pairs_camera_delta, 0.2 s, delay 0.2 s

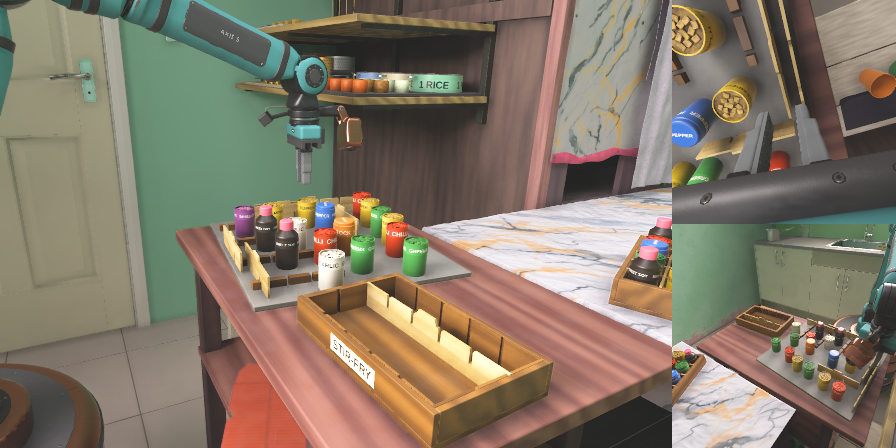R -74 -107 1112, -1 96 30, -36 -28 89, 24. Camera 347, 2 -95 -31

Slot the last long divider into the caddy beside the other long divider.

position x=-7 y=+10 z=+26 rotation rx=+0.5 ry=-1.1 rz=-0.3
